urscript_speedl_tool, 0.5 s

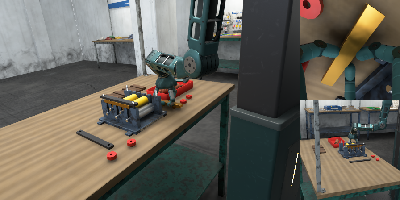R 49 396 941, 0 100 0, -64 0 -77, 26, tips 0 -26 138, 17 10 135, -17 10 135. Base. Camera 411, -3 36 93, 100 9 0

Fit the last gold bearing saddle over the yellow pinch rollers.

speedl(in_tool([-0.026, 0.041, -0.114, 0.00, 0.00, 0.00]), a=5)
rq_move(235)
set_thumb([0.000, -0.001, -0.002])
set_index([0.002, -0.002, 0.000])
set_middle([-0.002, -0.002, 0.000])
set_base([0.000, 0.000, 0.000])
